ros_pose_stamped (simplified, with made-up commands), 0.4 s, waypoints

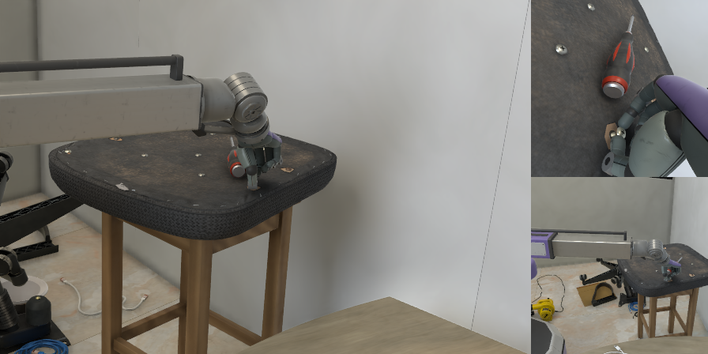R 559 732 203, 18 3 -98, -18 98 0, 0, tips 17 35 104, 19 60 104, 7 36 86, -8 32 78, -18 32 70. Camera 964 -712 783, -24 90 -35, 96 28 7
pose: {position: {x: 0.5591, y: 0.7319, z: 0.2034}, orientation: {x: -0.092, y: 0.992, z: 0.008, w: 0.091}}
gripper: {position: 0.0000}
thumb: {thumb_x: 0.0172, thumb_y: 0.0352, thumb_z: 0.1043}
index: {index_x: 0.0185, index_y: 0.0603, index_z: 0.1044}
middle: {middle_x: 0.0067, middle_y: 0.0357, middle_z: 0.0860}
ring: {ring_x: -0.0084, ring_y: 0.0317, ring_z: 0.0783}
little: {little_x: -0.0183, little_y: 0.0320, little_z: 0.0703}

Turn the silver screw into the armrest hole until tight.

pose: {position: {x: 0.5587, y: 0.7300, z: 0.2029}, orientation: {x: 0.028, y: 0.997, z: 0.000, w: 0.069}}
thumb: {thumb_x: 0.0188, thumb_y: 0.0453, thumb_z: 0.0996}
index: {index_x: 0.0208, index_y: 0.0499, index_z: 0.0994}
middle: {middle_x: 0.0068, middle_y: 0.0333, middle_z: 0.0802}
ring: {ring_x: -0.0083, ring_y: 0.0301, ring_z: 0.0723}
little: {little_x: -0.0157, little_y: 0.0307, little_z: 0.0643}
